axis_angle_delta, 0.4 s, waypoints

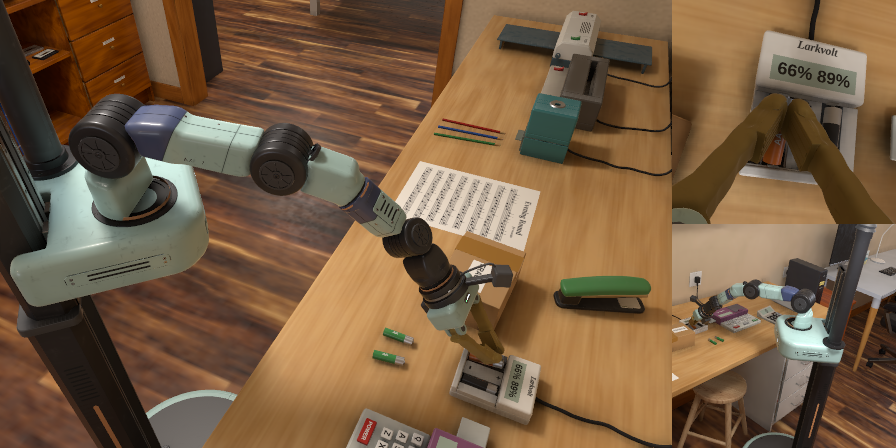R 505 -290 49, 45 -50 -74, -74 -67 0, 0. Camera 129 -643 703, 26 71 -66, 94 -34 0

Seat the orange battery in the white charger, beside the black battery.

position: 0.0 0.0 -1.8; rotation: 0.36 0.81 -0.46 0.7; gripper: 0.0
